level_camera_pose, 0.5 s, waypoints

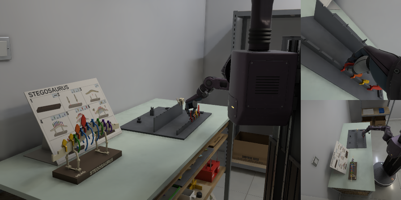R 217 411 1475, 0 100 0, -89 0 46, 0, tips 12 32 105, 20 45 106, 6 45 106, -8 34 50, -18 33 46. Base. Camera 474, 0 22 98, 100 0 0
R554603619500600500411500546000t500500500i500500500m500500500r500500500l500500500 B500500500

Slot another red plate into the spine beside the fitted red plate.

Rt501511497i499494498m499494497r500501498l500501498
